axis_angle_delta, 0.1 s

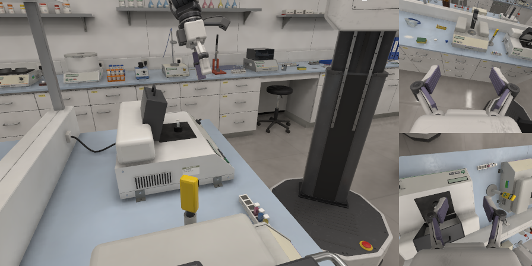R 463 -471 303, 19 34 -92, 80 49 35, 71. L 607 338 400, 57 -71 -40, -74 -66 12, 96. Camera 1080 -227 425, -84 -35 -42, -38 92 -1

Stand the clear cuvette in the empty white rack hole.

right position: 1.7 0.1 -2.1; rotation: 0.39 -0.07 -0.92 17.4; gripper: 6.6
left position: 0.0 0.0 0.0; rotation: -0.50 -0.82 -0.29 0.1
